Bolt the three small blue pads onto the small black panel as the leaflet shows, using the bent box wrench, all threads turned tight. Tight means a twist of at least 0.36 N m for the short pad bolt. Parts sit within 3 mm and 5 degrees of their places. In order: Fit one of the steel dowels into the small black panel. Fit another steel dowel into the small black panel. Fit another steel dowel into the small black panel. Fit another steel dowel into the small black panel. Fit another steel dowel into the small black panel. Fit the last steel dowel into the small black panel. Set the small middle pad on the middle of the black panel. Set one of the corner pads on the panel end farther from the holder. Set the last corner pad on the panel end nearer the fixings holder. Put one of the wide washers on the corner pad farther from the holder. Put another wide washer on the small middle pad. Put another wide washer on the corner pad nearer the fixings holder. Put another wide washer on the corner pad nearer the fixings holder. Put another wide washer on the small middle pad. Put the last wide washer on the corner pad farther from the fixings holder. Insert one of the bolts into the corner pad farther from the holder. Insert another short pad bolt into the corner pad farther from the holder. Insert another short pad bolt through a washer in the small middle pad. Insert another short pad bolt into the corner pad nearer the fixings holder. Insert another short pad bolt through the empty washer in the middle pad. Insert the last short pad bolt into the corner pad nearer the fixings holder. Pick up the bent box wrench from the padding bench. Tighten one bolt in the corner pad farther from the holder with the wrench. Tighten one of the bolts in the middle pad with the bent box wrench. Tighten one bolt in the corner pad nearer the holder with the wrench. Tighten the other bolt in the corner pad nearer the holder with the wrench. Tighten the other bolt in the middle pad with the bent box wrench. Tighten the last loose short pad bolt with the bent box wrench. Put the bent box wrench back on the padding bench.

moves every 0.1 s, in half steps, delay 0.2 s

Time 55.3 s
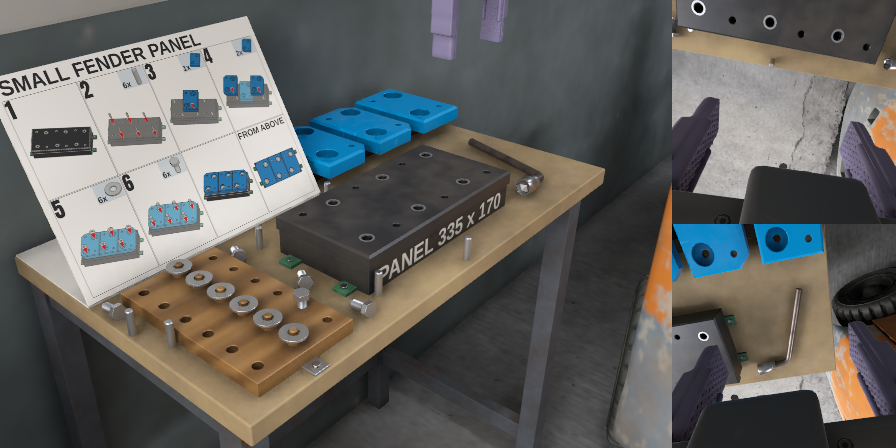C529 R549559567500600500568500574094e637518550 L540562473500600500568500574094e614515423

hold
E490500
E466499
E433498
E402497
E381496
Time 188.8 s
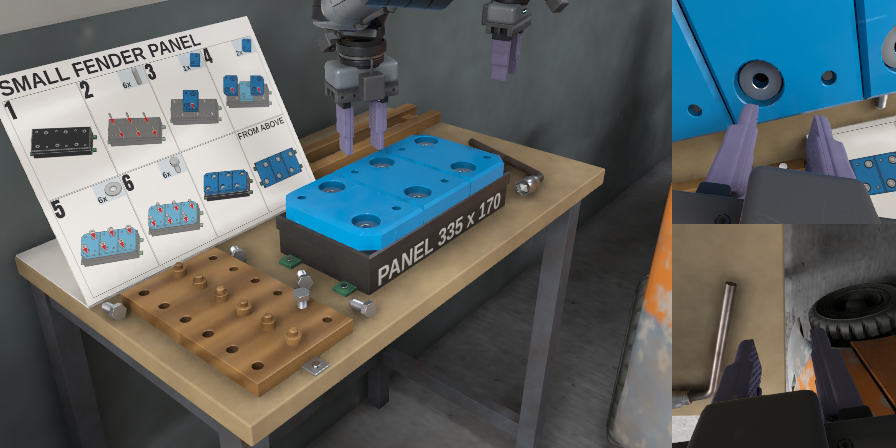C529 R575603572500600500554500584040e644514541 L504607499501600501409501458039e516524415

L432508457500476500500e509498483
L457514472500484500500
L481512488500492500500
hold
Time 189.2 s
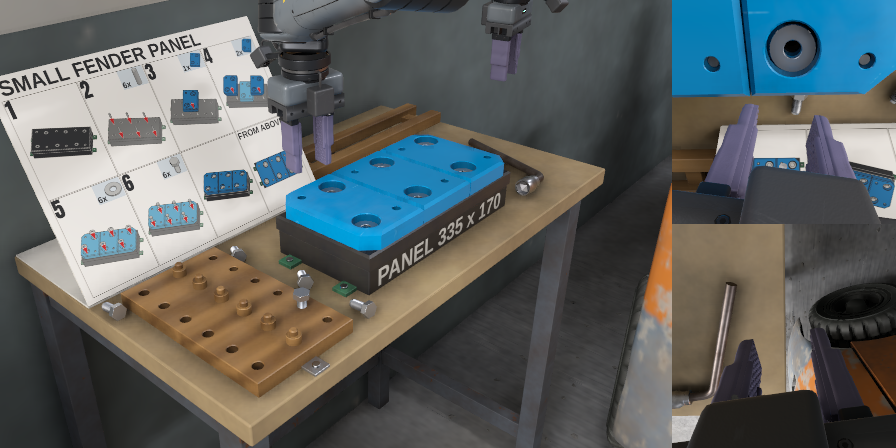C529 R575603572500600500554500584040e644514541 L488608488501600500419501441039e518524411

hold
hold
hold
L494500508499498501494
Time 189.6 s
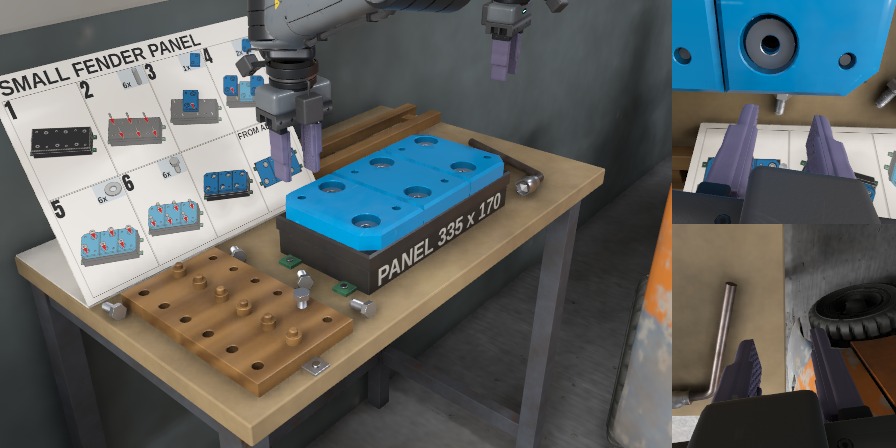C529 R575603572500600500554500584040e644514541 L485610486501600500422501438039e517524411

L490504515500496503500
L492520512
L499542501
L500550497500500500495
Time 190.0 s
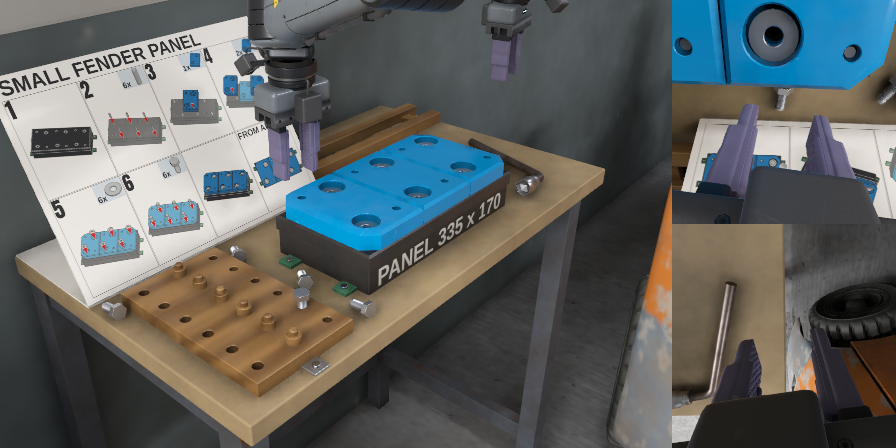C529 R575603572500600500554500584040e644514541 L484611489499600500423500437039e515524413

L499550499
L500550500
L500550500e492500524
L500548500e496502525
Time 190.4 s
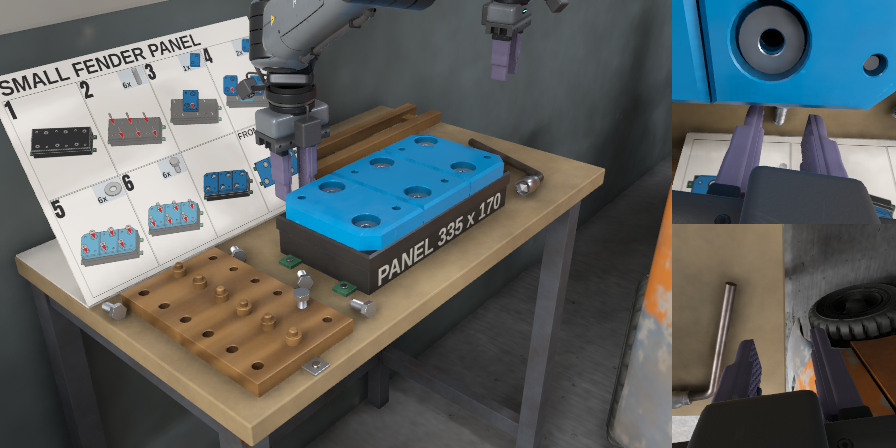C529 R575603572500600500554500584040e644514541 L484622488499600500423499437031e510523416

L500542500500500500494
L500524500
L500508500501500499494
hold
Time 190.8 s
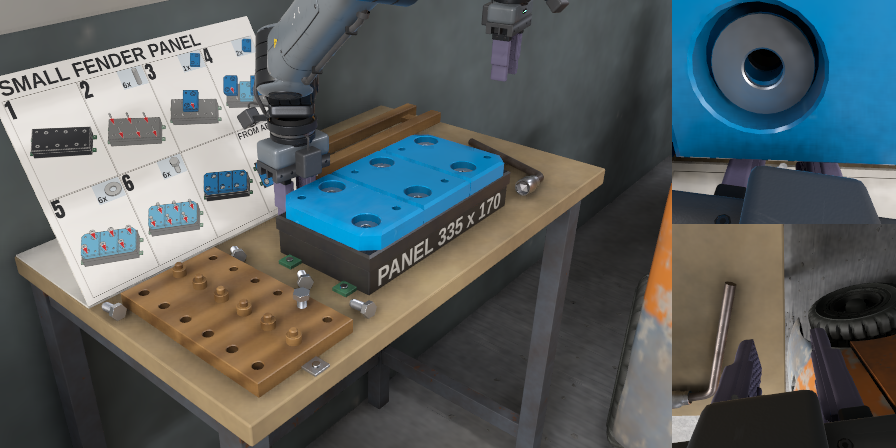C529 R575603572500600500554500584040e644514541 L484632488500600500423499437025e509524421

L500500500500500500494
hold
hold
hold
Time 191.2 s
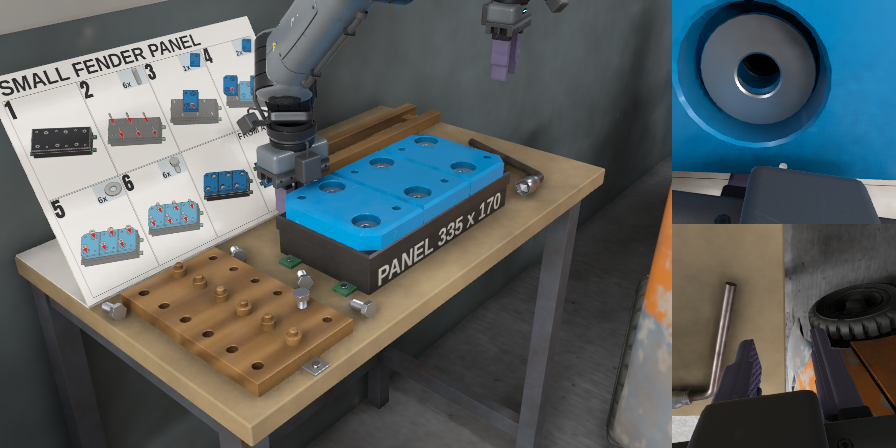C529 R575603572500600500554500584040e644514541 L484632488500600500423500437020e509524421

hold
hold
L501500501
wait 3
L500496500
L500482500
L501442499
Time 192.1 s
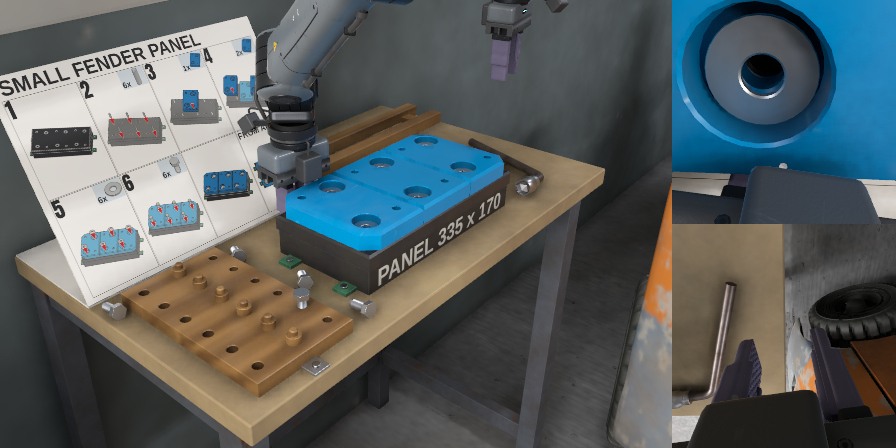C529 R575603572500600500554500584040e644514541 L484632489500600500423500437020e509524421

L503402497
L507384490500510500500e544500453
L515390478500522500500
L533444453497546500500
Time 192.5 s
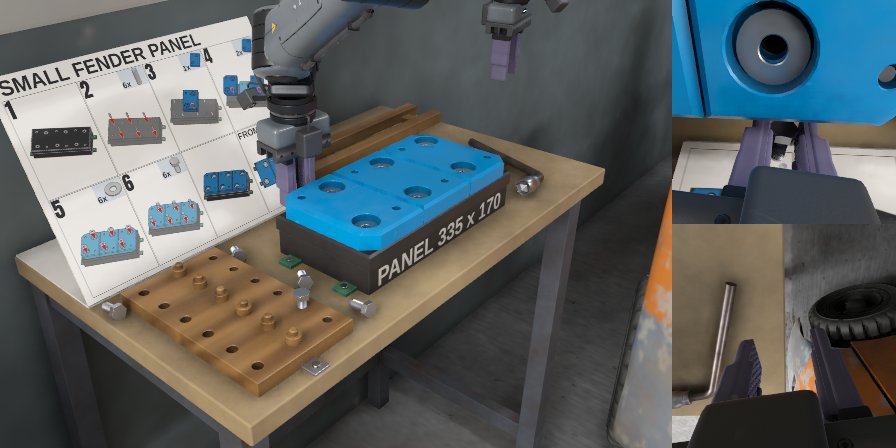C529 R575603572500600500554500584040e644514541 L484616488500600501422500438020e514523412

L546498432497568500500
L554512423499578499500e462470421
L555506424500578500500e453464423
L550508437501570499500e434460438
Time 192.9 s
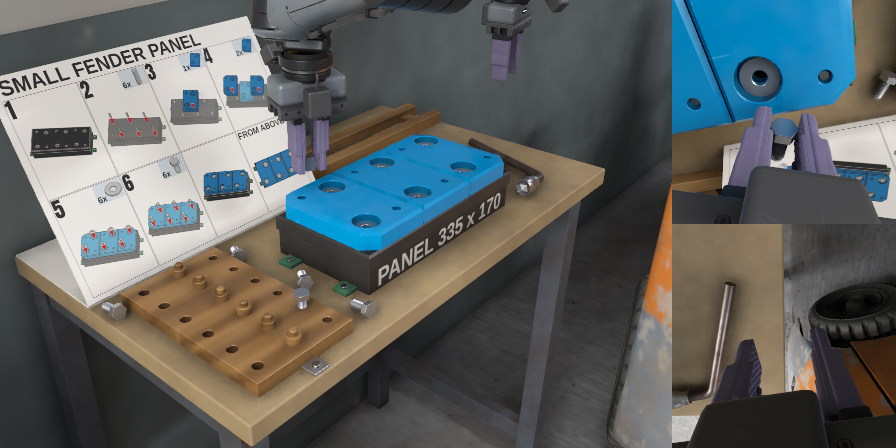C529 R575603572500600500554500584040e644514541 L492607477499600500404499473020e513519397

L539512448500556497500e425462463
L518516469499530499500e444476490
L505520490e472492505
L503512500500502500500
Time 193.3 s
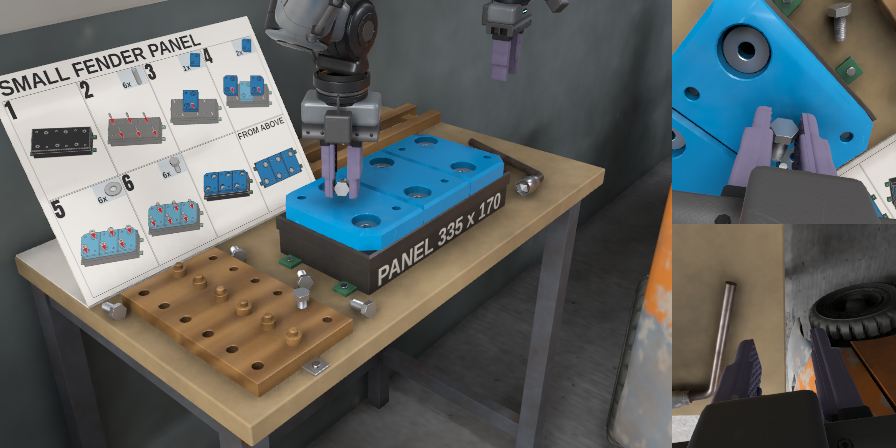C529 R575603572500600500554500584040e644514541 L502609464500600500402500521020e499512388

hold
L499500499
hold
hold
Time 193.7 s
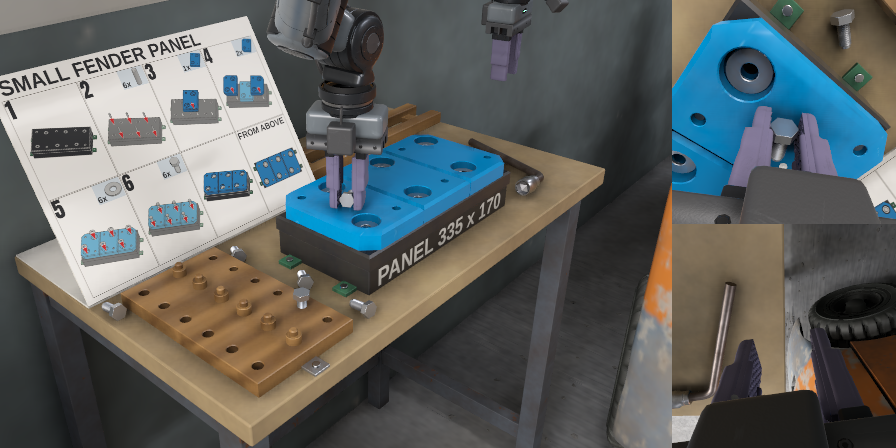C529 R575603572500600500554500584040e644514541 L503611463499600500403499522020e498511388

hold
L500500500500498500515
hold
hold
hold
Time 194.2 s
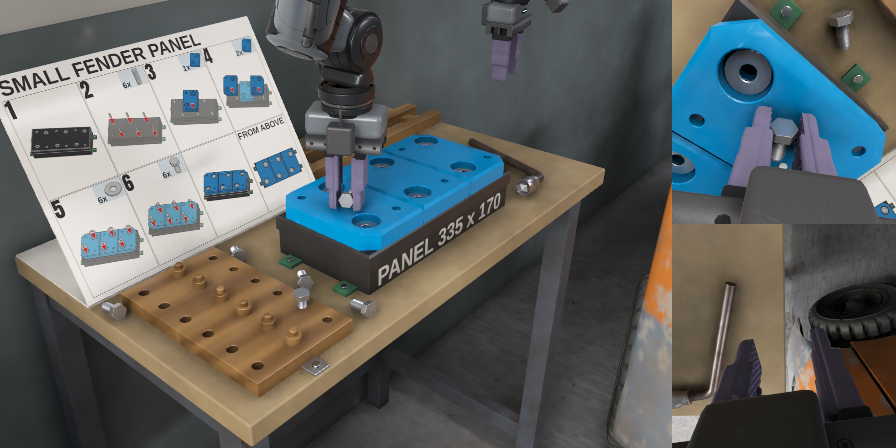C529 R575603572500600500554500584040e644514541 L502611463499600500402499522020e498511388

hold
hold
hold
hold
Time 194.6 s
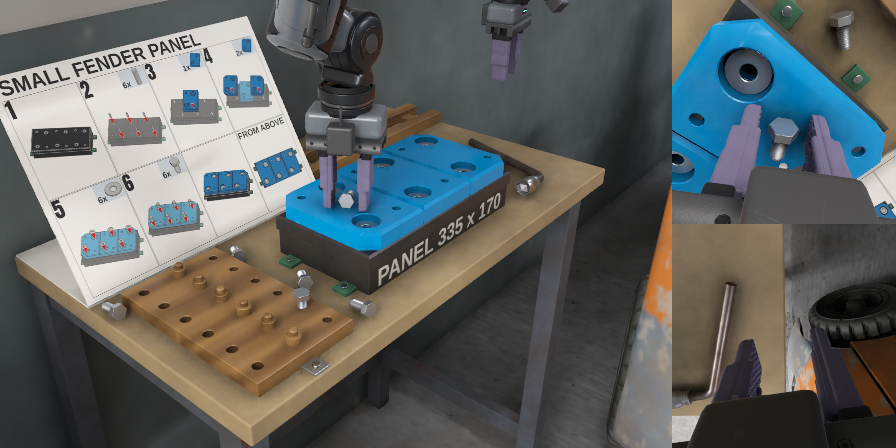C529 R575603572500600500554500584040e644514541 L502611463499600500402499522035e498511388

L501486501
L501470501501500499503
L504454502502490493500
L507446502503478489500
L511462503506460480500e547510486
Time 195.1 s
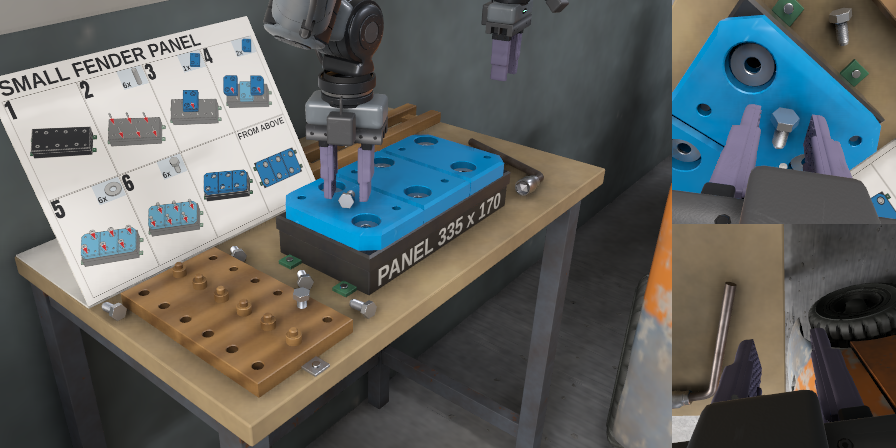C529 R575603572500600500554500584040e644514541 L503604464502600501402501519035e499511387

L515484502509444472500e551508488
L518496502508436468500e544506489
L515498505507436466500e539504491
L515498505505438465500e534504496
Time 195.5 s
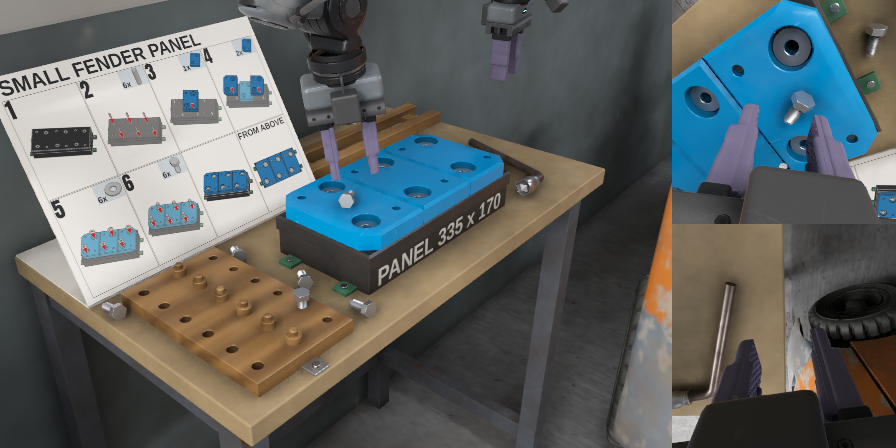C529 R575603572500600500554500584040e644514541 L506599464518598511404520481038e509513384

L514496503504438463500e533504497
L513496505503438462500e531504498
L511496503501440460500e530504500
L508496503500442459500e530504502
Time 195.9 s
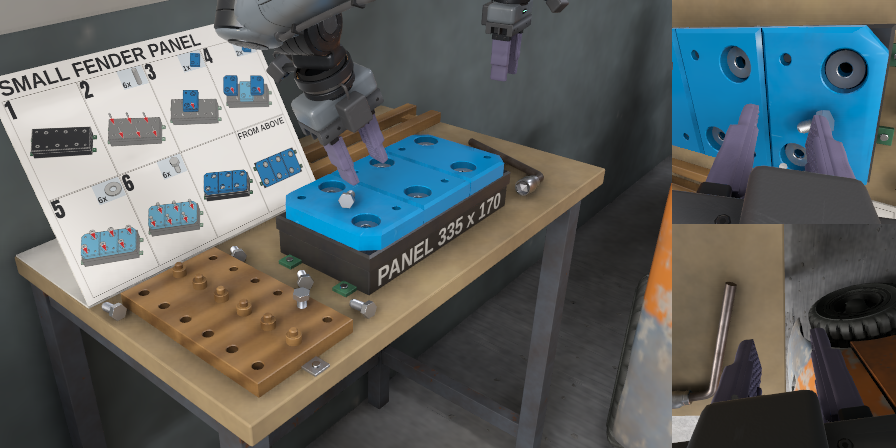C529 R575603572500600500554500584040e644514541 L509598465536589528433545441038e517514383

L506496503499442460500e514498495
L506494503499444458500e506494489
L503494500499444455500
L499494501499444455500e506494492
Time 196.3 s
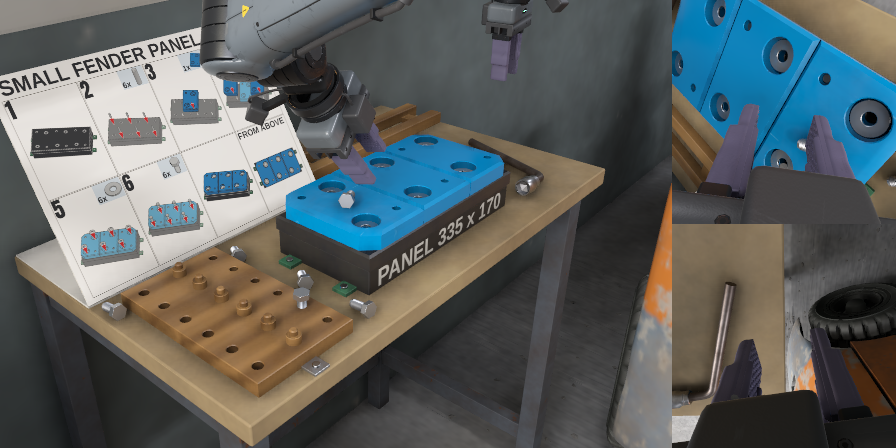C529 R575603572500600500554500584040e644514541 L511597466546576547482559421038e521513382

L496494501499446455500
L492494497499448452500
L493494498500448450500e503498494
L490492498502450449500e489490483
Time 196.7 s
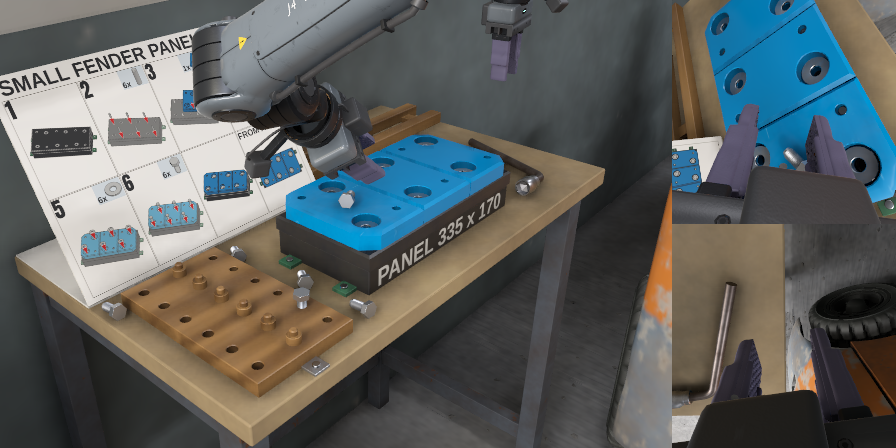C529 R575603572500600500554500584040e644514541 L510596466547559566538555425038e524513382

L485492492502452449500e499496493
L481492491503452448500
L481494491505454446500e507504507
L479502489506456445500e495506510
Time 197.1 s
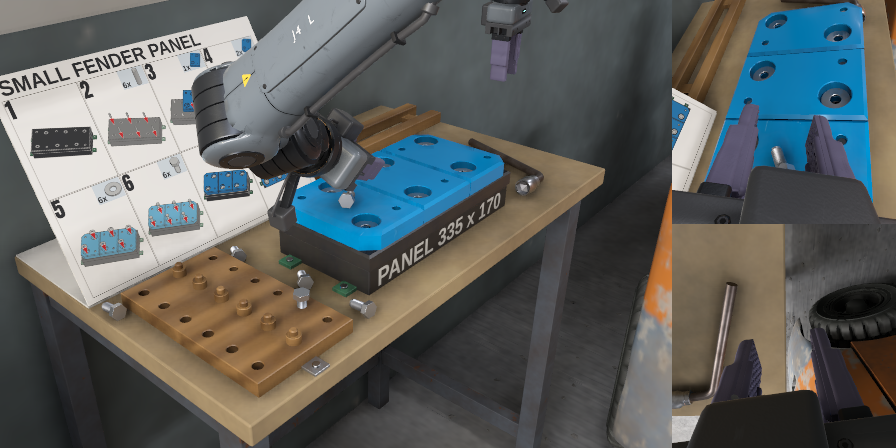C529 R575603572500600500554500584040e644514541 L507594464537540584580531449038e524512381

L476514486506460451500e483508514
L485534492507474469500e468512524
L494546497505488487496e456518538
L498542510
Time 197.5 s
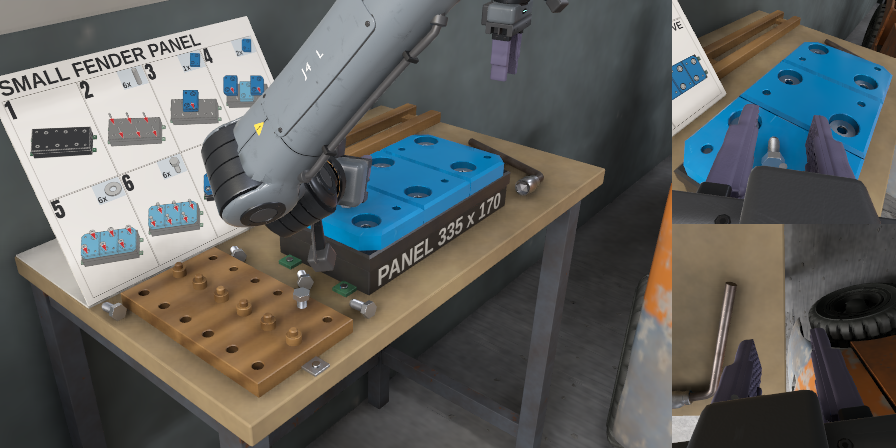C529 R575603572500600500554500584040e644514541 L503598462524525594597502475038e520514384

L504534516
L505530512
L503528506497502500466
L499516501
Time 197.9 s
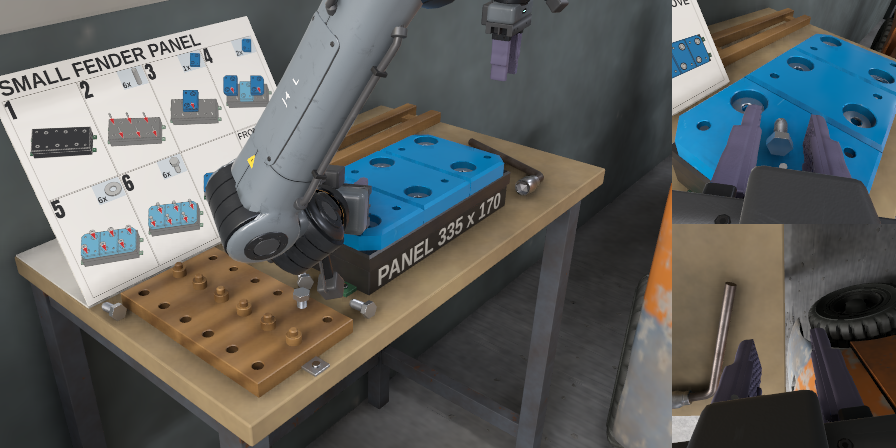C529 R575603572500600500554500584040e644514541 L503606464522523595597500477034e512518393

L499506499
hold
hold
hold
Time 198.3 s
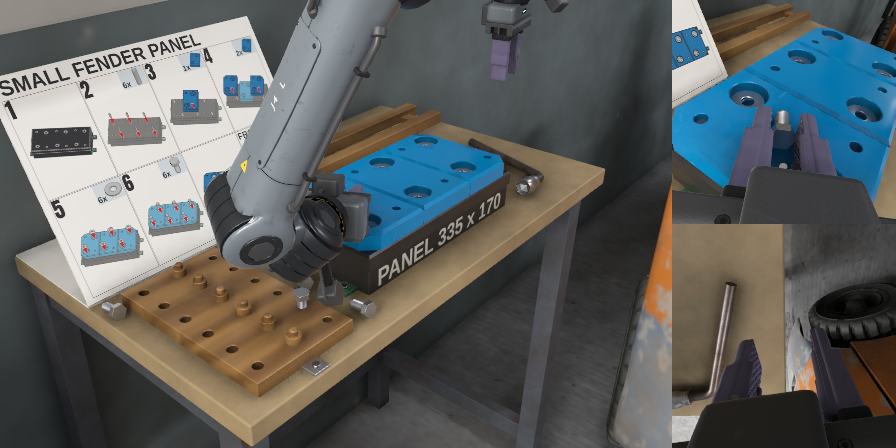C529 R575603572500600500554500584040e644514541 L503607465523523595597500476020e509518396

L501500499
L504492502
L523474516494510500500
L544460535486524500500
L567468558473538503500
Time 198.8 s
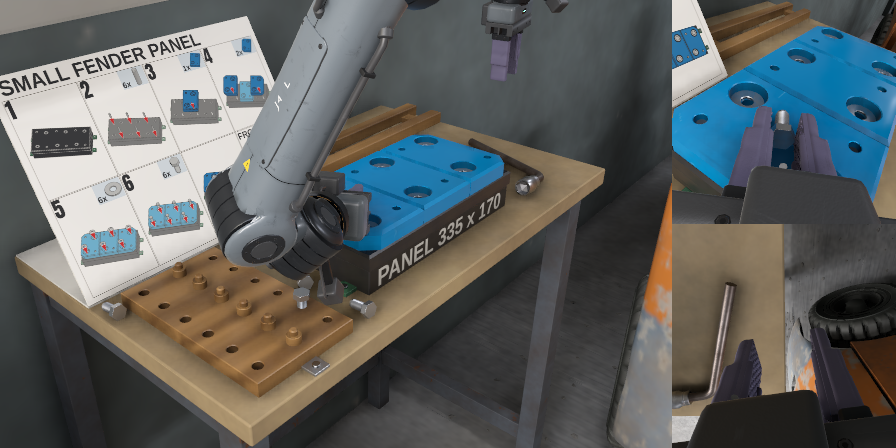C529 R575603572500600500554500584040e644514541 L504606465524525594597500475020e515518391

L585484574463550507500
L590494585456552514500
L582496588448550524500e500522552
L569498586444544533500
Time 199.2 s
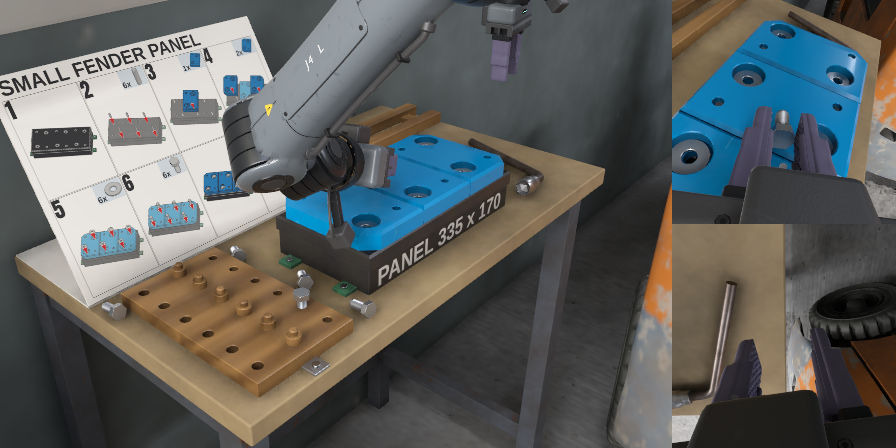C529 R575603572500600500554500584040e644514541 L520600479550546574585494447020e521518391

L551500587443534542500
L532502587446524550500
L520502591450516558500
L512502590455504564500
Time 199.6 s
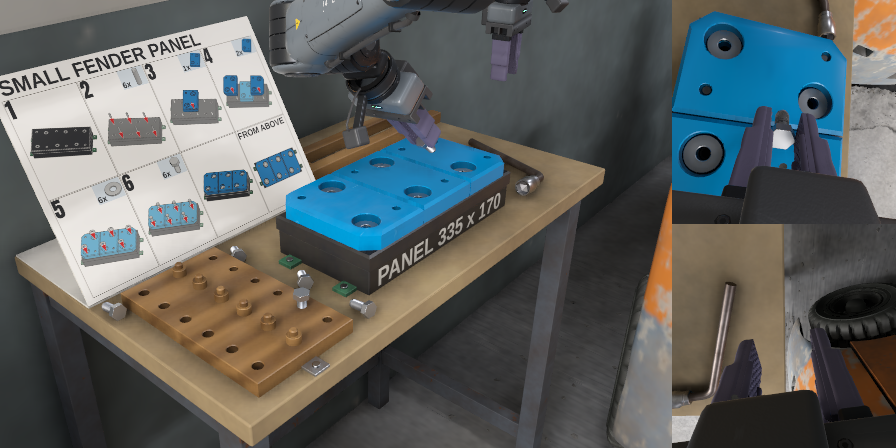C529 R575603572500600500554500584040e644514541 L534600499548582531568487428020e520524411

L507504581461494564500
L504516554471492551500
L499528531485494533500
L498522510494496517500
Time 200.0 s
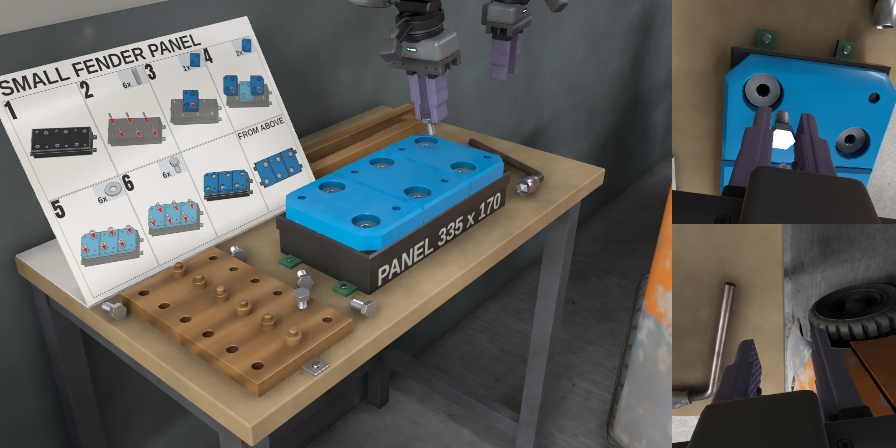C529 R576603572500600500554500584040e644514541 L536601518506600500572495431020e517524439

hold
hold
L500500500
hold
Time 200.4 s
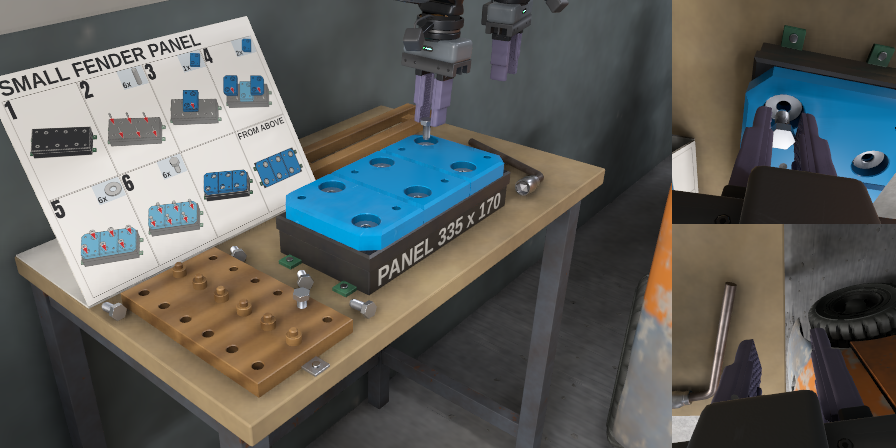C529 R575603572500600500554500584040e644514541 L536604521494600495574501433020e516523443

L500506500
L500512500
L500514500
L500514500
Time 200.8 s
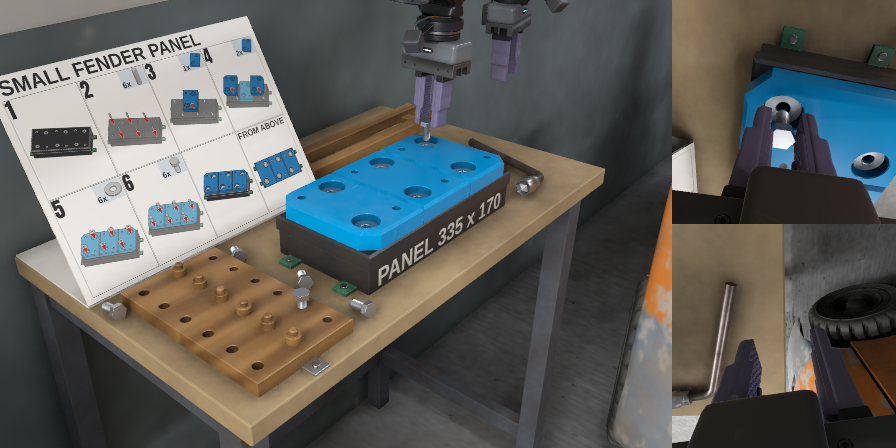C529 R575603572500600500554500584040e644514541 L536606521495600495574500433020e515523444

L500510500
L500508500
L500506500
L500504500
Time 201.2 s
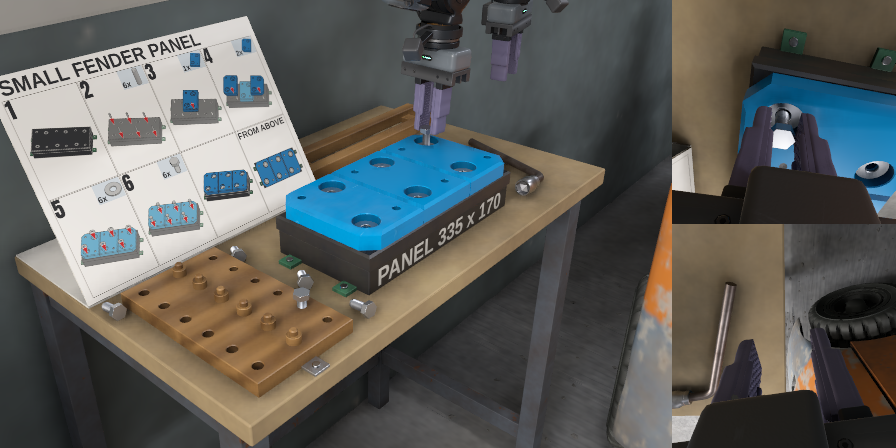C529 R575603572500600500554500584040e644514541 L536608521495600495574500433020e515522445

L500504500
L500508500
L500510500
L500510500
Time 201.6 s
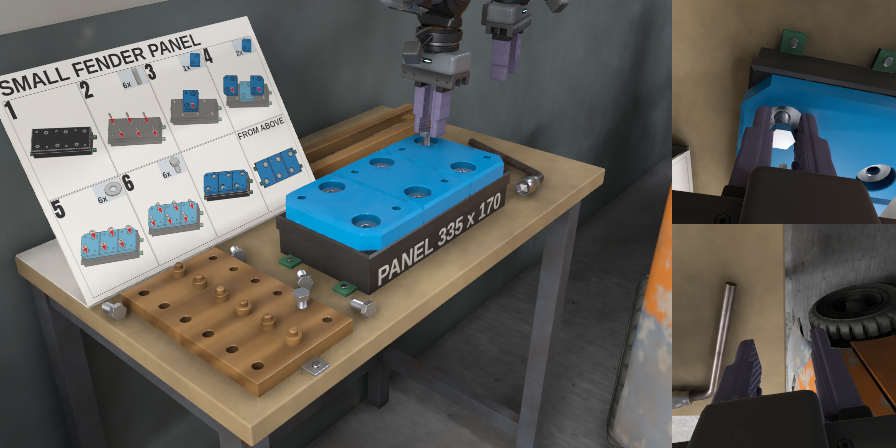C529 R575603572500600500554500584040e644514541 L536610521495600495574500432020e515522446

hold
hold
hold
L500500500500502500510
hold
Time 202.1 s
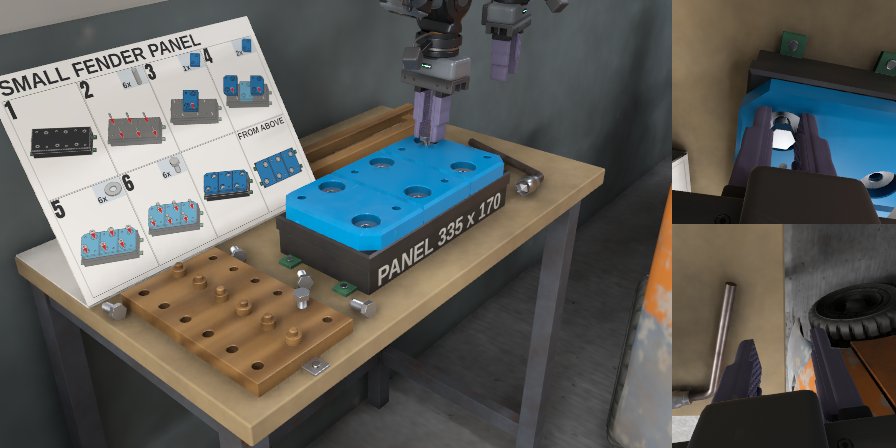C529 R575603572500600500554500584040e644514541 L536611521495600495574500432020e514522446

hold
hold
hold
hold
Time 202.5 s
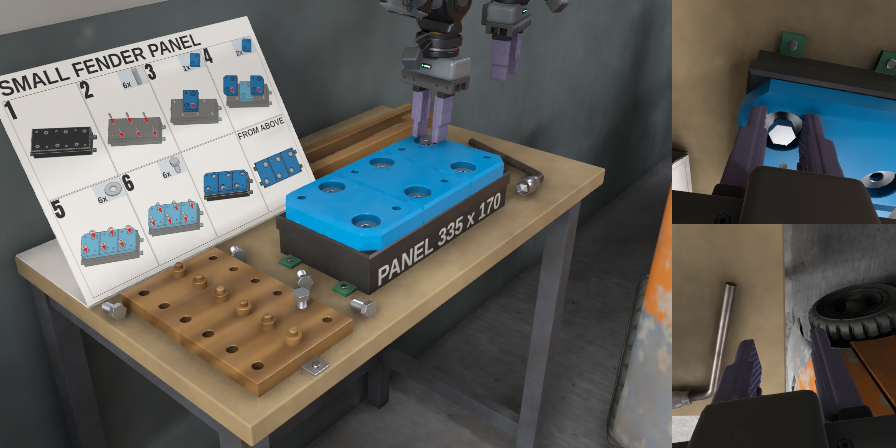C529 R575603572500600500554500584040e644514541 L536611521495600495573500432030e514522446

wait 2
L500494500
L497488497500498500508
L484478477501490499500
L468472451501480499500
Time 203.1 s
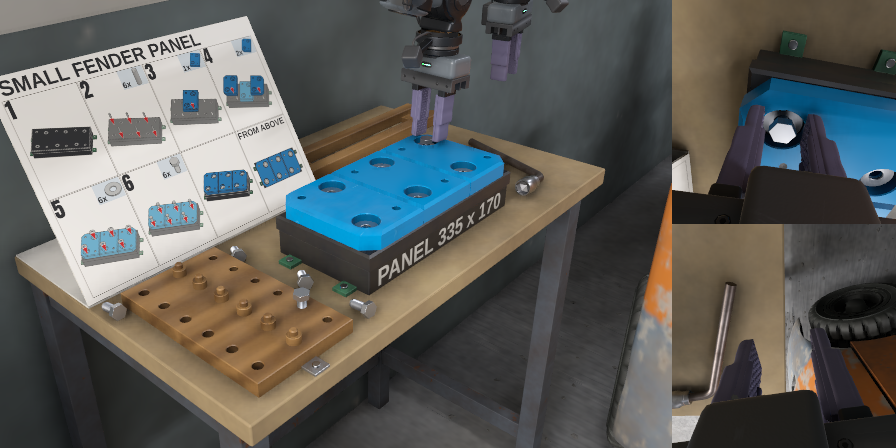C529 R575603572500600500554500584040e644514541 L536610521495600495573500432030e514522446

L446484422501470499500
L433498404501462499500
L427504396501458499500
L427504396503458497500
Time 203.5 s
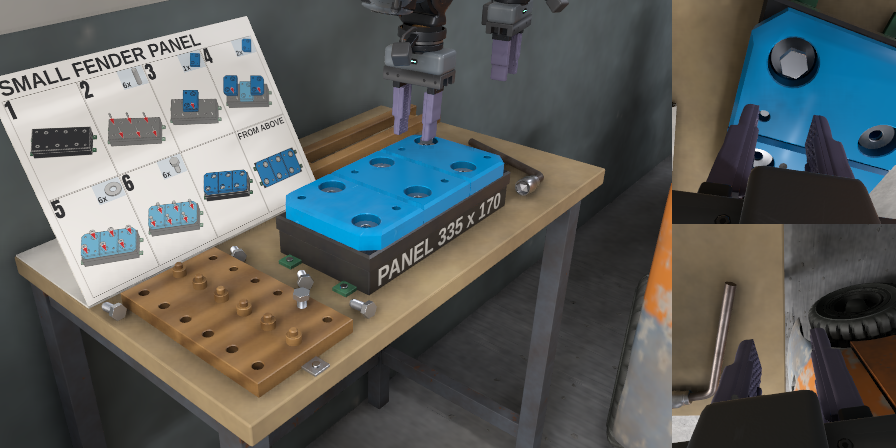C529 R575603572500600500554500584040e644514541 L525606505497600495587500450038e513524425

L427504396501460499500
L426506397503460500500
L427506398503458500500
L427504398503458500500
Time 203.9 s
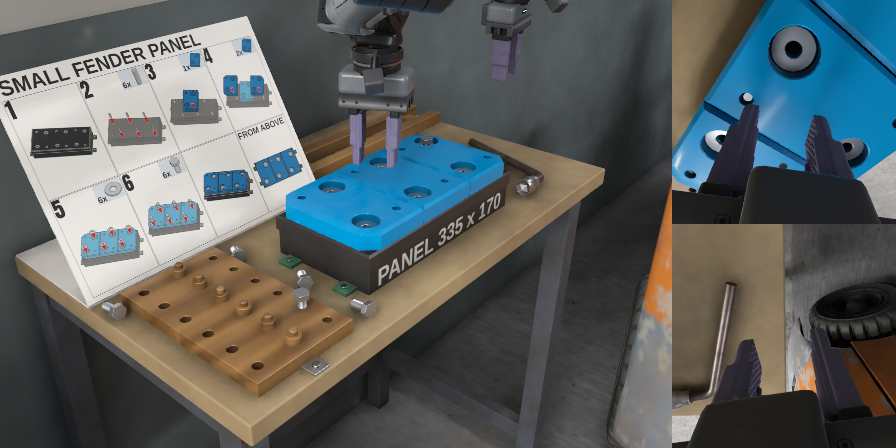C529 R575603572500600500554500584040e644514541 L509607482500600497598500480038e515521401

L428502400503460500500
L430504401503460500500e515472440
L443512422501468501500e504478458
L458518443501478501500
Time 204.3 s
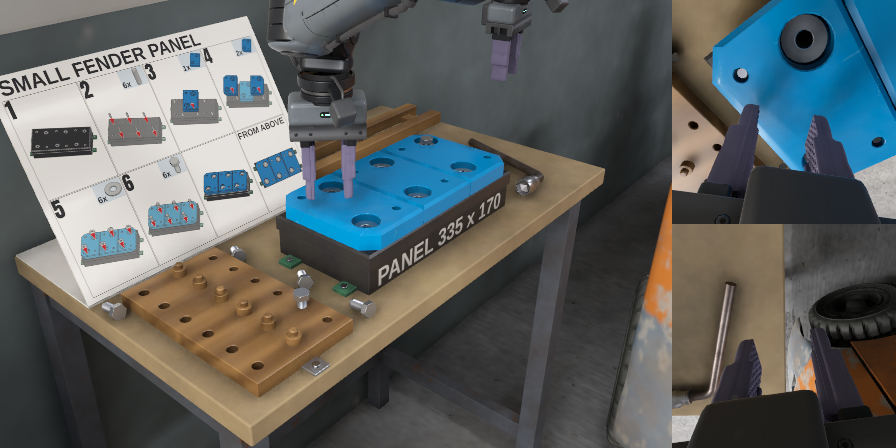C529 R575603572500600500554500584040e644514541 L493608459501600500599499512038e519515385

L480512472500488500500
L495504491
hold
hold
